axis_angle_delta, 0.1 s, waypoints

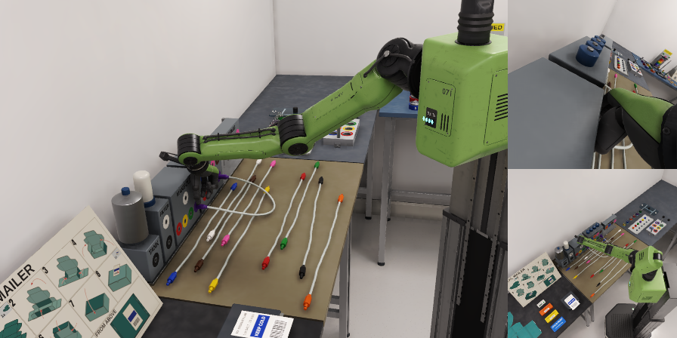R 442 -594 946, 10 -3 -99, -76 -64 -6, 28, tips 16 25 124, 24 68 125, 7 69 125, -10 40 66. Base. Camera 948 766 1720, -41 -81 -43, -88 47 -6

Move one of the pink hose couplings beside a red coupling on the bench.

position: -0.8 1.9 2.3; rotation: -0.37 0.24 0.90 6.5; gripper: 2.7; thumb: 0.0 0.0 0.0; index: 0.0 -0.1 0.0; middle: 0.0 0.0 0.0; ring: 0.0 0.0 0.0
base: 0.0 0.0 0.0
